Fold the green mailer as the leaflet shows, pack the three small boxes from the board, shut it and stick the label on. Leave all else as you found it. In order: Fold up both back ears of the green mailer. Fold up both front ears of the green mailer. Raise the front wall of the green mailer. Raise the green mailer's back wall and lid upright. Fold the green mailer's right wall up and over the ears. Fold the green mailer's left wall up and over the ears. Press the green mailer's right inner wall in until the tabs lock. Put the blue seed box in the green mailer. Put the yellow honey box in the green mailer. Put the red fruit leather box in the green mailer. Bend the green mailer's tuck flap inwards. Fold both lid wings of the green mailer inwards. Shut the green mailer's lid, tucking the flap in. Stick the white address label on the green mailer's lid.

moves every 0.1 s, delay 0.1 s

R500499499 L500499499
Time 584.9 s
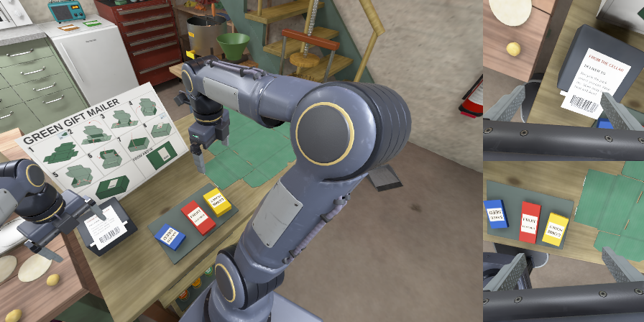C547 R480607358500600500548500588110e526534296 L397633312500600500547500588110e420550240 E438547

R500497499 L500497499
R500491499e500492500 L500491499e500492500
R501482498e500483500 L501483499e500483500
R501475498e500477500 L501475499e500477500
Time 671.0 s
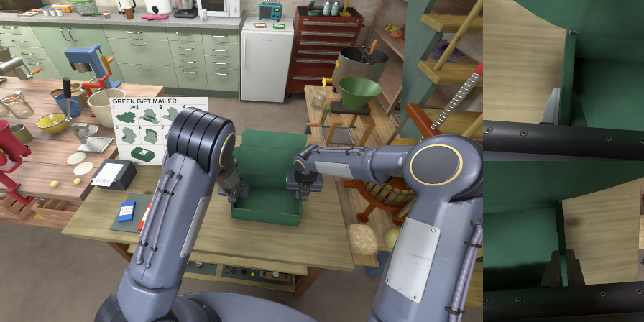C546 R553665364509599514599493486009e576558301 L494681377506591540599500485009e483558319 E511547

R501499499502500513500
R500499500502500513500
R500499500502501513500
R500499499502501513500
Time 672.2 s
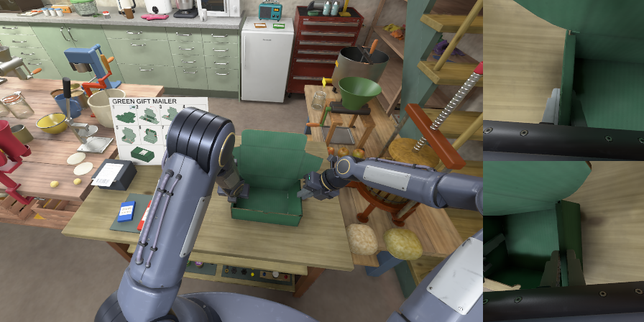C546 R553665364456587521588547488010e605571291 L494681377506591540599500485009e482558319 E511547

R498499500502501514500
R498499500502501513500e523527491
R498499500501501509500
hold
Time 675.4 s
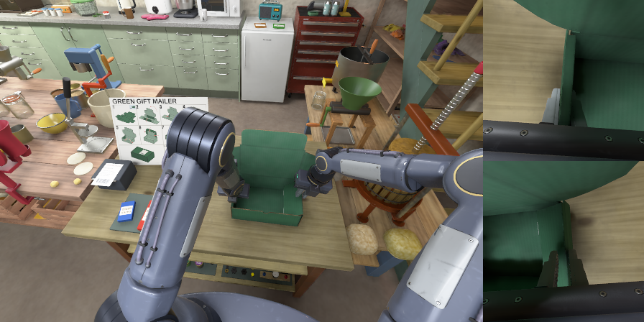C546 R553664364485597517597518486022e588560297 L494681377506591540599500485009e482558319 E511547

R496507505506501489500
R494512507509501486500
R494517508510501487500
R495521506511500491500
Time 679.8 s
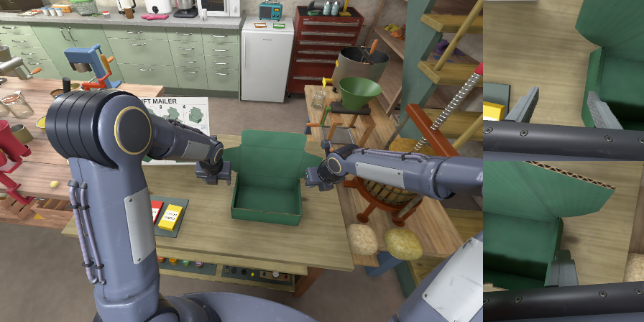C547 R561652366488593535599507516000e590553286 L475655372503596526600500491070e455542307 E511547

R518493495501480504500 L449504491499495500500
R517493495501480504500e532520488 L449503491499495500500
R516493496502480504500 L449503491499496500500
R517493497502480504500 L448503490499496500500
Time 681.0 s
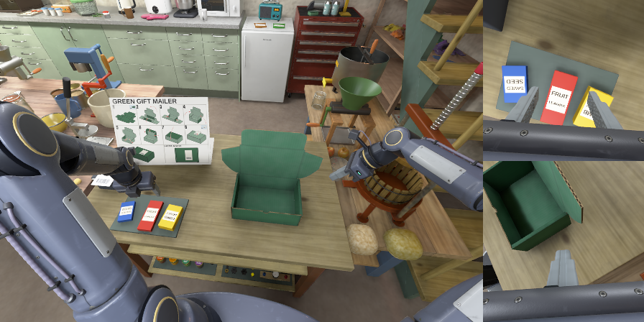C547 R577643369451585519552511585000e616576281 L412659362499598521600499510070e425543299 E511547

R501494514506481502500 L450503491499496501500
R501494515507481502500 L453503491499496500500
R501494515507482502500 L470502493499497500500
R501494514506483502500
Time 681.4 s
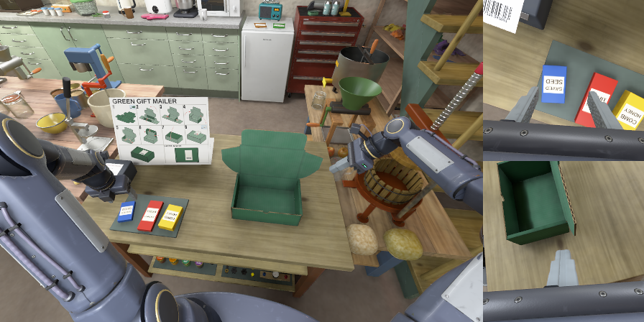C547 R578641376444582512527504596000e616584289 L392661359497598519599500515070e419546299 E511547

R501496508504489501500
hold
L500499499
hold
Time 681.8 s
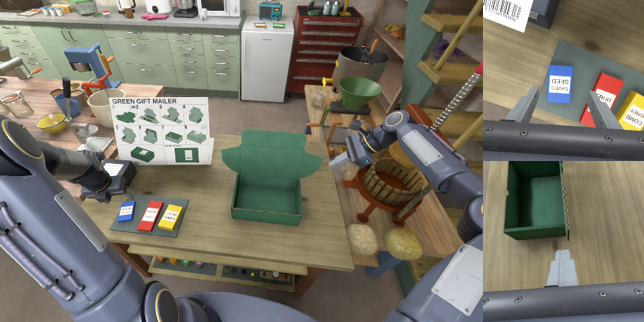C547 R578640379442581508514500599000e613588295 L391661358497598519599500516070e418547299 E511547

hold
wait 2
R501499499 L499500499
hold
hold
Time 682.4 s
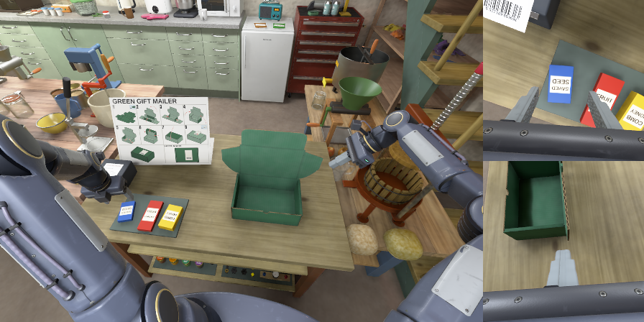C547 R578640379442581508514500599000e613588295 L391661358497598519599500516070e418547299 E511547

hold
L498517498499499500497
L497534497
L497543497
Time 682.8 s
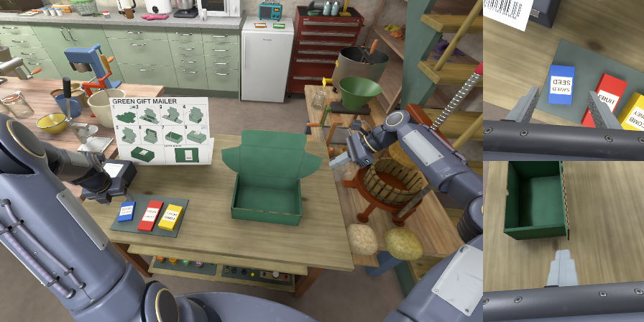C546 R578640379442581508514500599000e613588295 L390666358497598518599500516070e417548300 E511547

L498536498500500500500
L499528498500500500496
L500518499
L500508499500500500500
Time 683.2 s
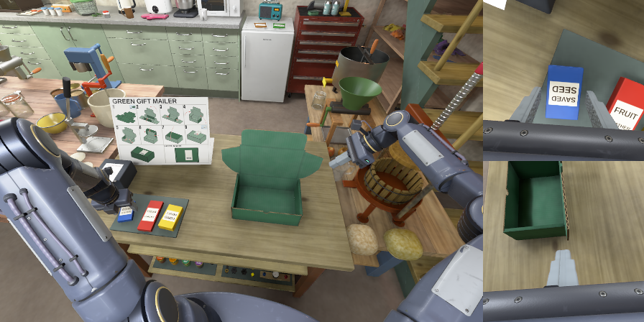C547 R578640379442581508514500599000e613588295 L390679358497598517599500516063e413556309 E511547

hold
hold
L500499499500500500483
hold
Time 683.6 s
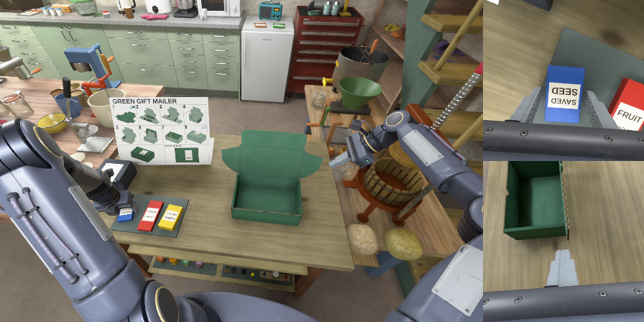C547 R578640379442581508514500599000e613588295 L390681358497598517599500516057e412557310 E511547

hold
hold
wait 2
L502479500
L507460501
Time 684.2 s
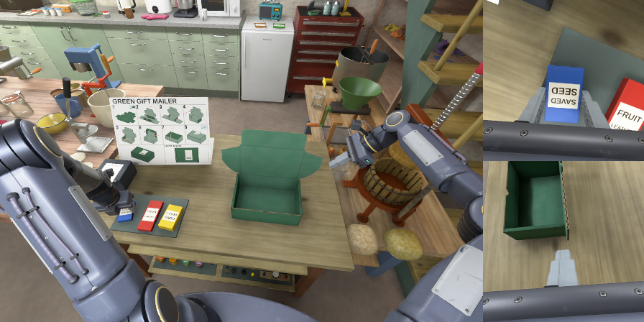C547 R578640379442581508514500599000e613588295 L390681357497599517599500516049e412557310 E511547

L521459505500503500500
L536471509500505500500
L545483512500506500500
L548487513500506500500
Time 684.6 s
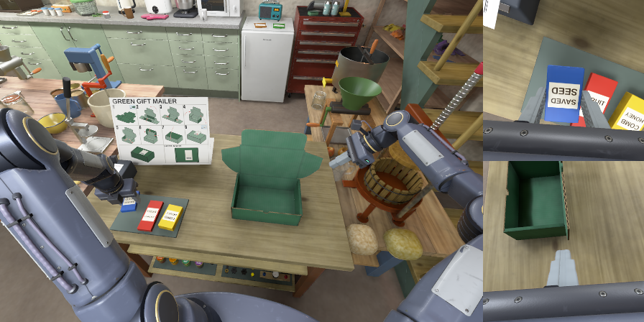C547 R578640379442581508514500599000e613588295 L400666361498598518599500512049e419549304 E511547

L550490513500506500500
L550491513500506500500
L550491513500506499500
L549490513500507499500
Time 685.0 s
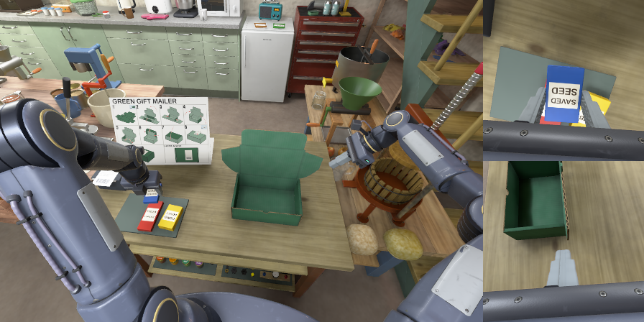C547 R578640379442581508514500599000e613588295 L420662366499598517600500503049e427545304 E511547

L549490513500507500500
L549490513500506500500
L550491513500506500500
L549491512500506499500
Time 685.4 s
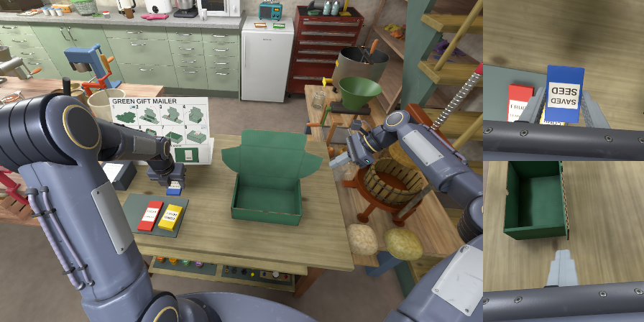C547 R578640379442581508514500599000e613588295 L441658372501599517600500494049e435544306 E511547

L551492509500505499500
L550493506501503500500
L552495503501502500500
L551496502500502500500
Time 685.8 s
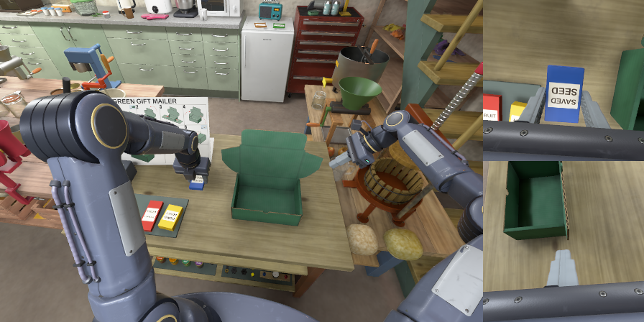C547 R578640379442581508514500599000e613588295 L462656375502598517599500488049e444544309 E511547

L551497500
L552497498
L551497497
L551498497
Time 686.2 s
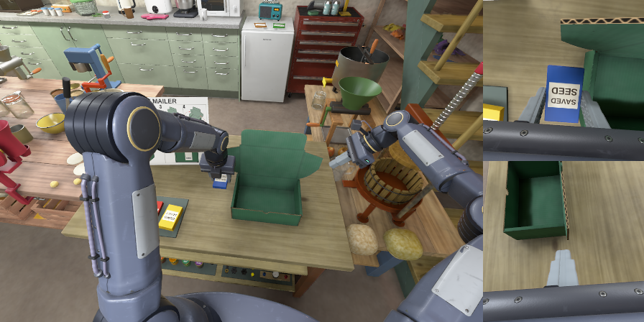C547 R578640379442581508514500599000e613588295 L483655375502599517599500487049e455545311 E511547

L552498497
L550498498
L549499498
L549501498
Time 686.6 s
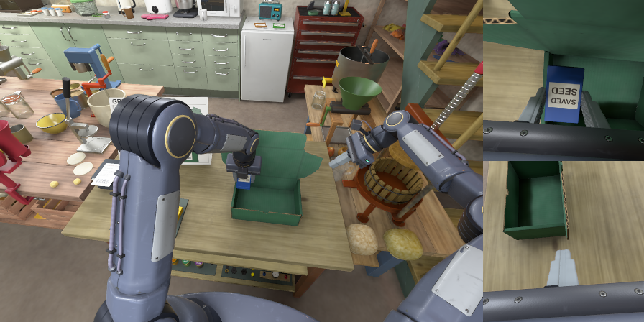C547 R578640379442581508514500599000e613588295 L504654374502599517599500487049e468547312 E511547

L545507498
L538512499
L522510499
L509504499
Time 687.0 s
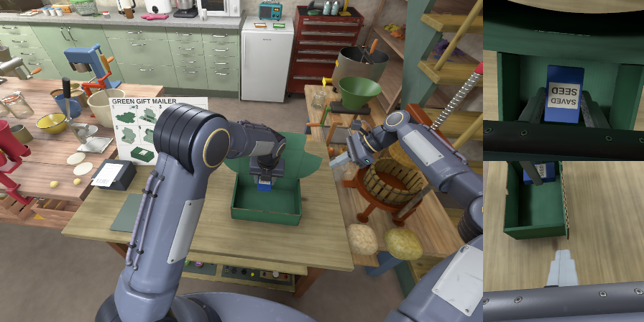C547 R578640379442581508514500599000e613588295 L522658374502599517599500487049e480552314 E511547

hold
hold
hold
hold
L498498499
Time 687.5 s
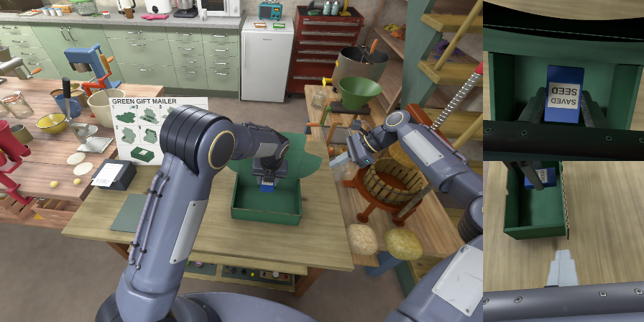C547 R578640379442581508514500599000e613588295 L523658374502599517599500487049e482554314 E511547

L497498499
hold
hold
hold
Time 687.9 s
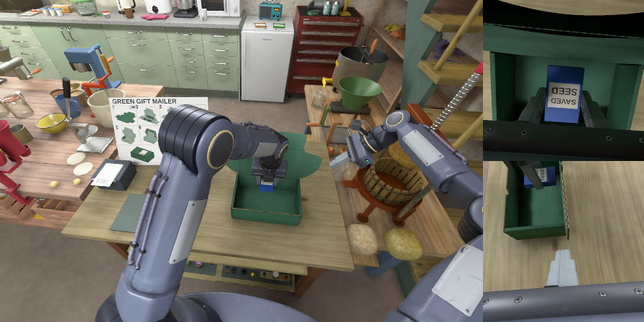C547 R578640379442581508514500599000e613588295 L522658374502599517599500487049e481553314 E511547

L499515500
L499530501
L499540502
L499537502
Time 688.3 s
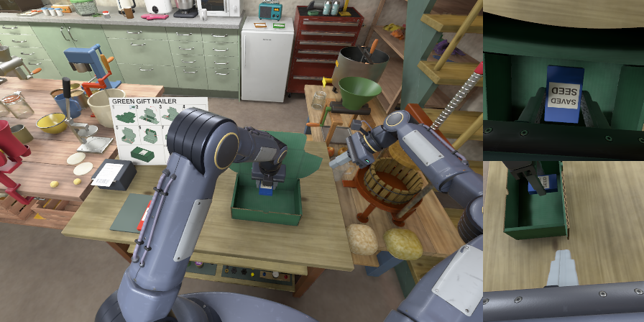C547 R578640379442581508514500599000e613588295 L522666374502599517599500487049e483556316 E511547

L499532501
L499524500
L499520499
L499518499501500500508
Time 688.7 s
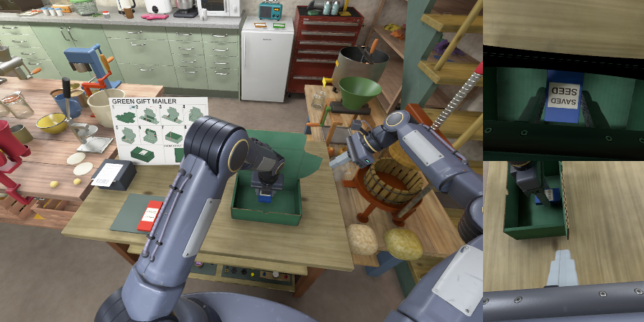C547 R578640379442581508514500599000e613588295 L522678375502599517599500487049e487563321 E511547

L499511499
hold
hold
hold
hold
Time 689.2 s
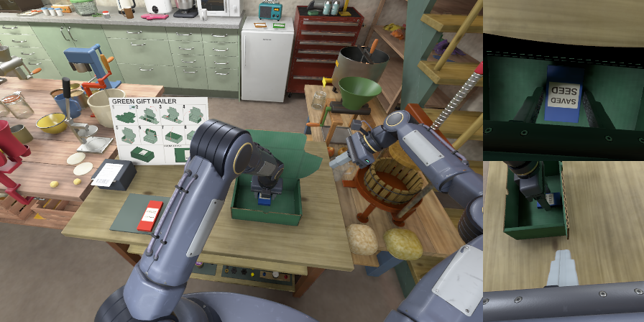C547 R578640379442581508514500599000e613588295 L522682375502598518599500487057e489566322 E511547

L499478499
L499456498
L499444497
L497447496499500500522
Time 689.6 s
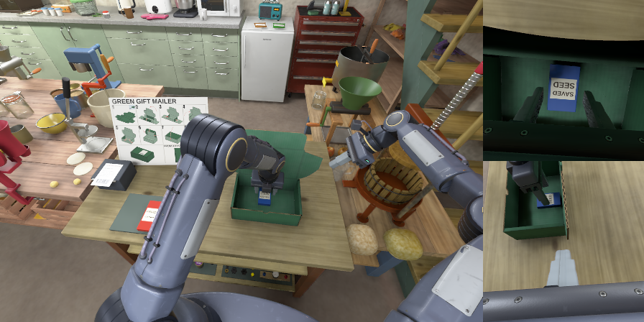C547 R578640379442581508514500599000e613588295 L522671374502598518599500487057e487561319 E511547

L488453495
L478460492500501500500
L464478488
L453495485500502500500
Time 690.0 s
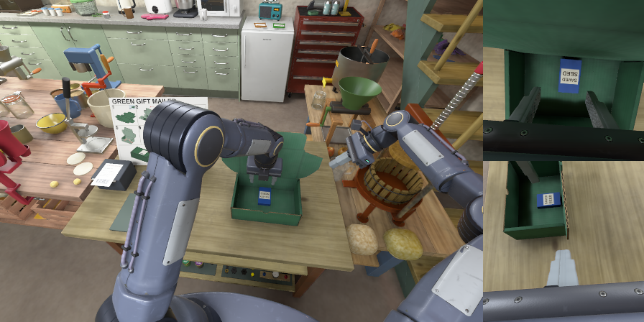C547 R578640379442581508514500599000e613588295 L517653372503598518599500486072e478550312 E511547

L447504484
L448505484500502500500
L448505485500502500500
L448505485
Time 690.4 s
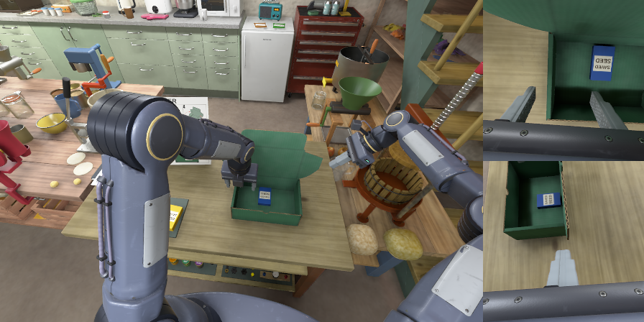C547 R578640379442581508514500599000e613588295 L496654366503598518599500483079e465544308 E511547

L448505485500502500500
L449504484
L448505484500502500500
L448505484
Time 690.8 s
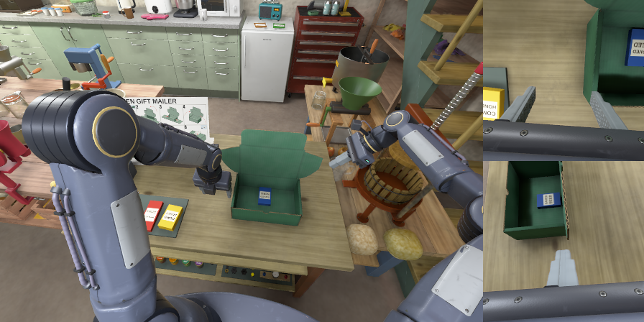C547 R578640379442581508514500599000e613588295 L475656360504598518598499481079e451540303 E511547

L449505485499502501500
L448505484
L448505484500502500500
L448505484500502500500
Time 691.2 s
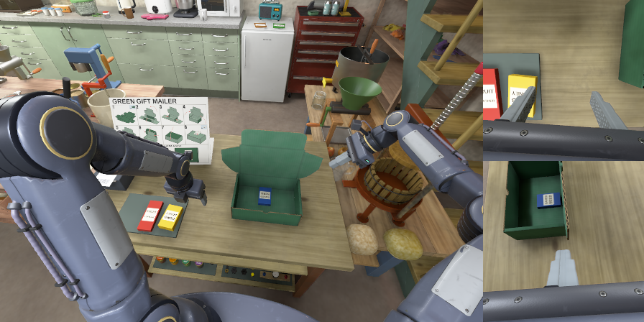C547 R578640379442581508514500599000e613588295 L454659354504599517598500478079e439539299 E511547

L449505485
L452505485500501501500
L468502490
L488500496500501500500
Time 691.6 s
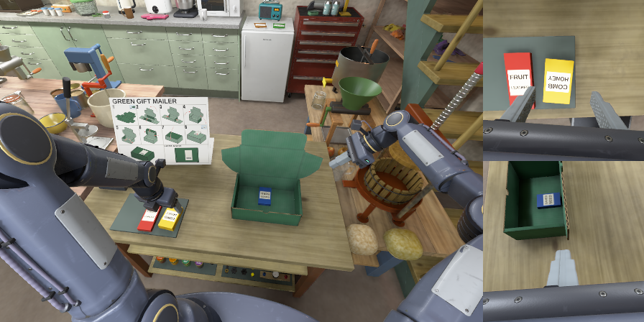C547 R578640379442581508514500599000e613588295 L434661349504598517597500476079e429539293 E511547

hold
L500500500
hold
L500502499500500500494
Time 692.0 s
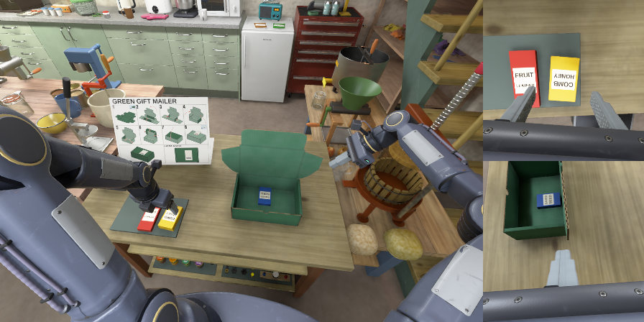C547 R578640379442581508514500599000e613588295 L433661349505598517597500475079e428540293 E511547

L500517499500499500500
L500534498
L499542498
L500537498500500500496
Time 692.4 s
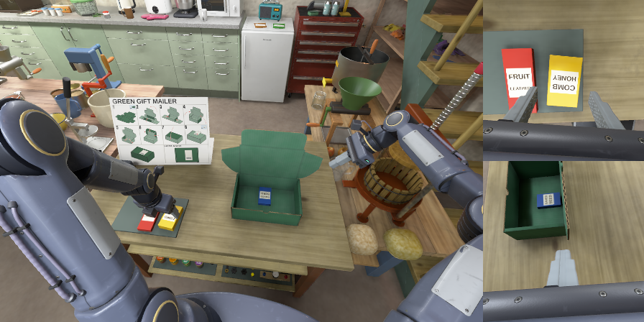C547 R578640379442581508514500599000e613588295 L433670348504599516597500476073e428542299 E511547

L500527498
L500517499
L500508499
hold
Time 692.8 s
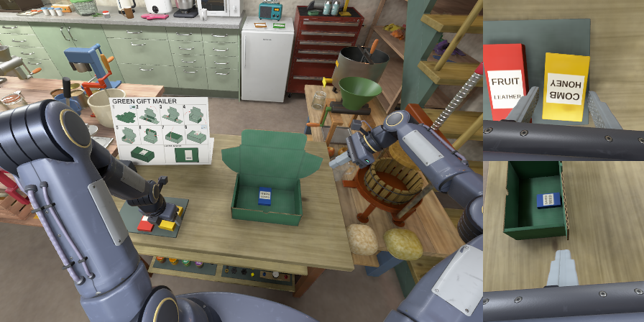C547 R578640379442581508514500599000e613588295 L433681348504599516597500476070e428549310 E511547

hold
L500499499501500500483
hold
hold
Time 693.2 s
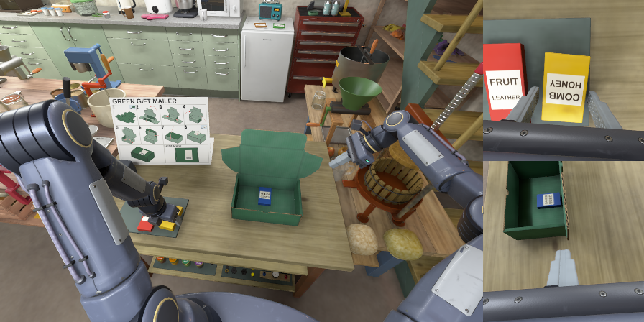C547 R578640379442581508514500599000e613588295 L433681348504598517597500476070e428550311 E511547

L499499500
hold
hold
hold
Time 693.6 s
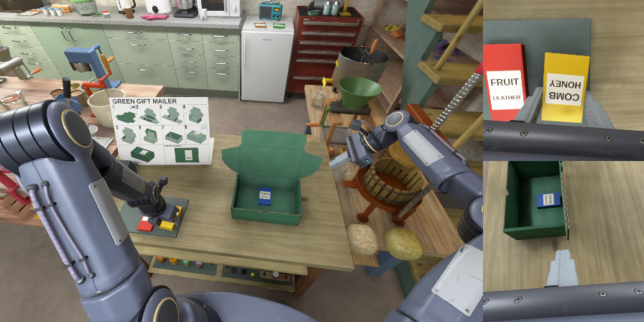C547 R578640379442581508514500599000e613588295 L433681348504598517597500476055e428550311 E511547

hold
hold
hold
L501499499
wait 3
L502478500500499500500
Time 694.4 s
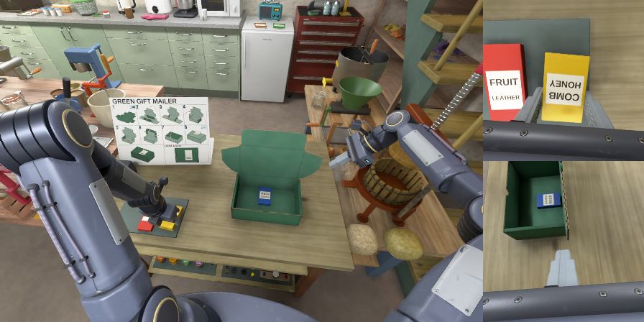C547 R578640379442581508514500599000e613588295 L433681348504598517597500476055e428550311 E511547

L506458503
L518452510500498500500
L530461518500496500500
L539471523500495500500
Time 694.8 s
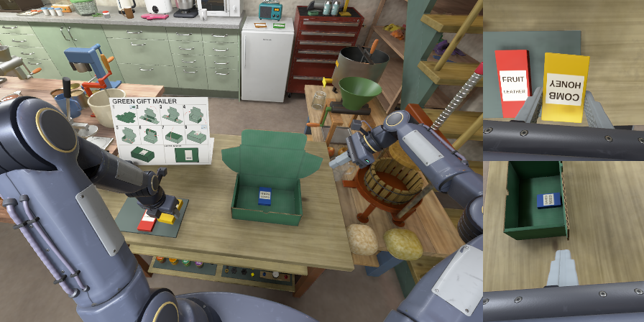C546 R578640379442581508514500599000e613588295 L436668350504598517598500478055e431542301 E511547

L542476523500494500500
L545481519500495500500
L550484515500496500500
L551490508
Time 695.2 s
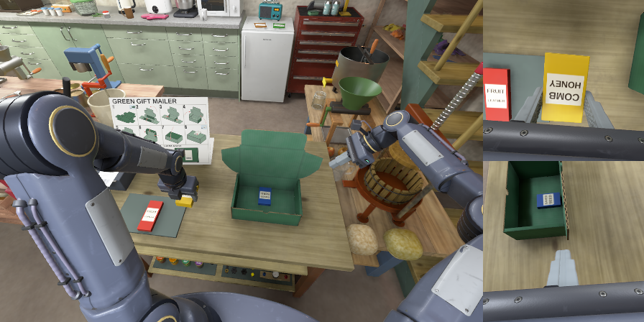C547 R578640379442581508514500599000e613588295 L453658359503599517599500485055e441540300 E511547

L554493503
L554496499
L555497497
L554498496
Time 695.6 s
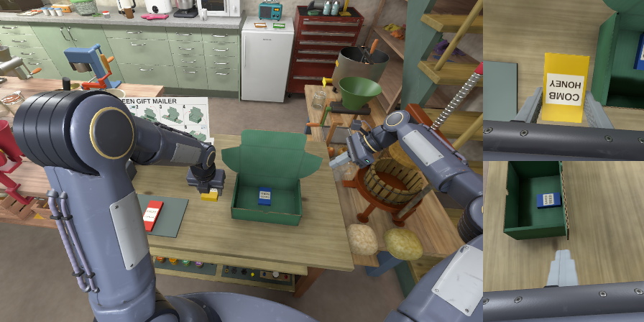C547 R578640379442581508514500599000e613588295 L475655361502599517599500487055e453540302 E511547

L554498496
L555498496
L554498497
L554497497
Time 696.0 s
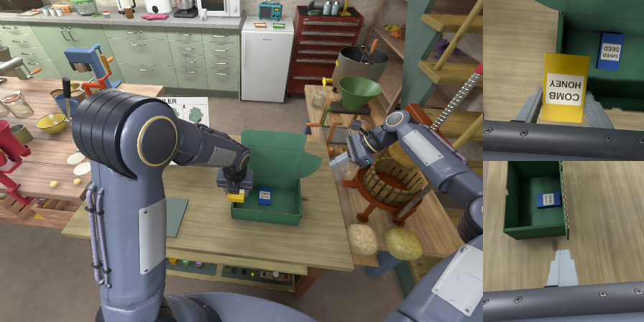C547 R578640379442581508514500599000e613588295 L498655360502599517599500487055e466541303 E511547

L553498497
L554499496
L551501497
L546506498
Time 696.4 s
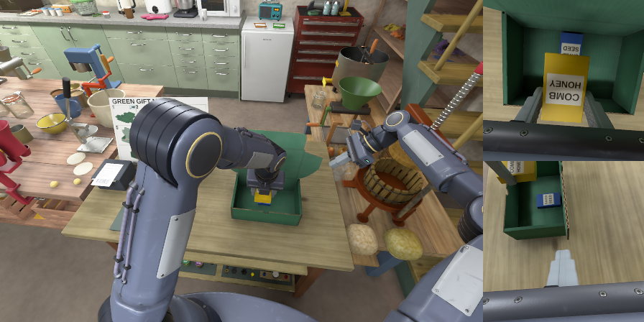C547 R578640379442581508514500599000e613588295 L520654359502599517599500487055e480545303 E511547

L541512499
L525510499
hold
hold
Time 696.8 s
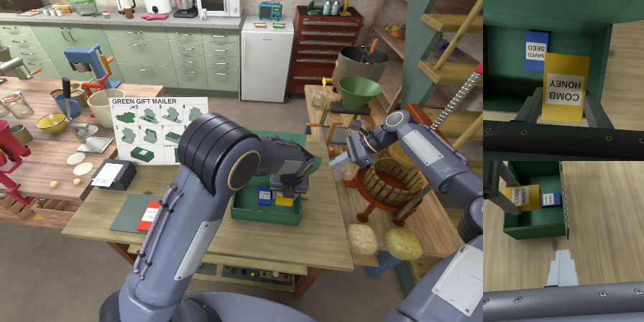C547 R578640379442581508514500599000e612588295 L537658358502599517599500487055e491552304 E511547

hold
hold
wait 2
L498499499
hold
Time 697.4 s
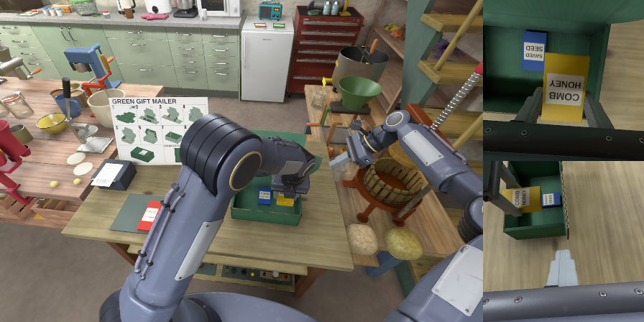C547 R578640379442581508514500599000e612588295 L537658358502599517599500487055e491552304 E511547

hold
hold
L499514500
L499529501
L498540502
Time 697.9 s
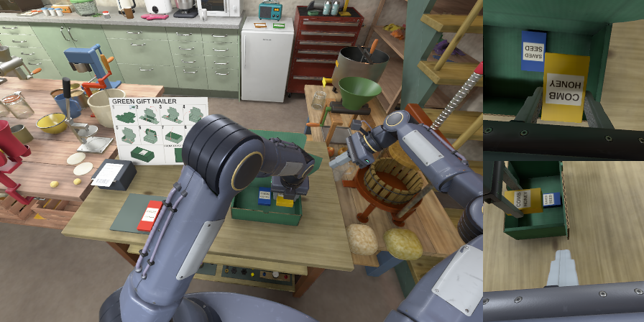C547 R578640379442581508514500599000e613588295 L537662358502599517599500487055e492552305 E511547

L498536502
L499531500
L499525499
L499519500
